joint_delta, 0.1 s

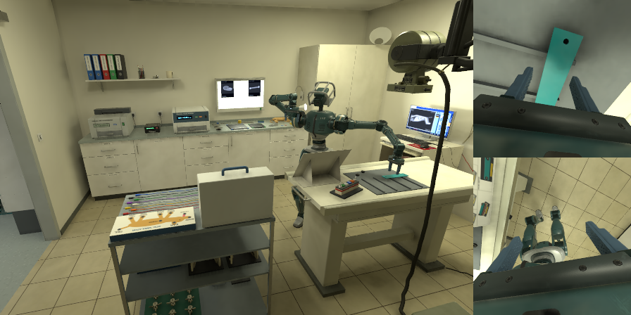R joints 143 41 -102 112 -45 98 -111, 319 -149 429, 0 0 -100, 0 -100 0, 110. L joints 86 120 -109 84 95 -69 -72, 124 690 72, 0 -1 -100, -57 -82 1, 65. Torso joints 462. Base. Camera 2361 906 876, -72 -61 -34, -64 77 -1

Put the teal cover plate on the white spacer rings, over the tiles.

L507522480442523506391500 B500500500
